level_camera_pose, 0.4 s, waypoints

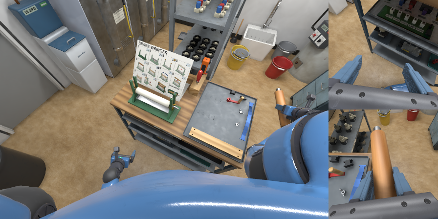R 698 682 416, 19 70 69, 96 0 -26, 44. L -240 860 202, 2 74 67, 99 8 -11, 94. Base. Camera 1682, 0 86 51, 100 0 0
R674671354519570569596500474044 L440715301502574567599508489094 B500500500

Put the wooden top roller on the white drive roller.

R638663359505570572600499494034 L440715300502574567599508489094
